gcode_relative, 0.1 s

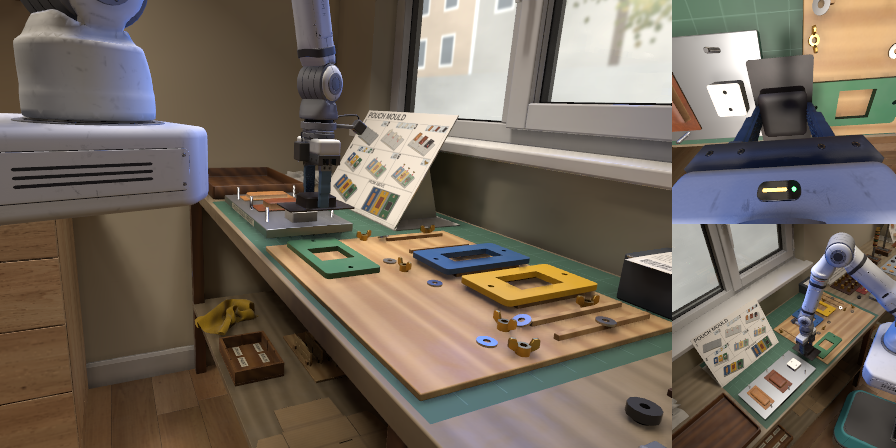R 484 85 89, 0 0 -100, -25 -97 0, 60. Base. Camera -95 -633 270, 64 73 -24, 76 -65 5

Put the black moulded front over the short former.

G91 G1 X7.3 Y22.2 Z-1.4 A0.0 B0.1 C-0.1 S49.8
